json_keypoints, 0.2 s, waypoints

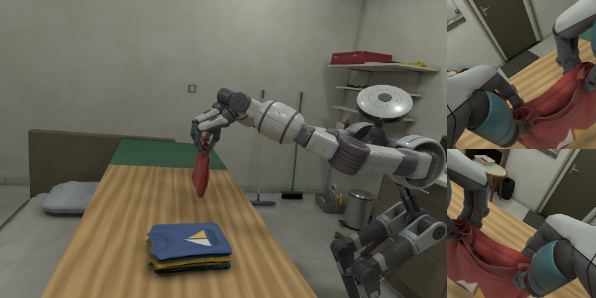R 1028 -80 246, 1 14 -99, 99 14 3, 1, tips 21 47 154, 29 70 154, 5 67 156. L 1027 58 245, 0 -14 -99, -99 15 -2, 0, tips 24 -53 152, 31 -75 153, 6 -67 156. Base. Camera 1239 1314 551, -22 -95 -22, -97 19 11
{"right": {"points": [1027.4, -97.0, 365.2, 1018.0, -81.1, 246.2, 1038.7, -78.3, 246.7], "thumb": [21.3, 47.0, 153.6], "index": [28.6, 69.8, 154.0], "middle": [5.5, 66.8, 155.8]}, "left": {"points": [1027.6, 74.2, 363.7, 1017.6, 59.4, 244.6, 1037.4, 56.5, 245.0], "thumb": [24.4, -52.7, 151.7], "index": [30.7, -75.3, 152.6], "middle": [6.4, -67.0, 155.8]}, "base": [0.0, 0.0, 0.000]}

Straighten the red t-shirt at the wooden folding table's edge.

{"right": {"points": [1026.7, -96.9, 365.2, 1018.4, -81.2, 246.1, 1038.2, -78.5, 246.7], "thumb": [25.7, 83.1, 136.7], "index": [28.6, 48.8, 144.7], "middle": [6.8, 51.8, 148.2]}, "left": {"points": [1026.9, 73.8, 363.8, 1017.3, 59.4, 244.6, 1037.0, 56.3, 245.1], "thumb": [25.8, -81.4, 137.3], "index": [29.7, -61.7, 147.2], "middle": [7.1, -53.7, 147.8]}, "base": [0.1, 0.0, 0.000]}
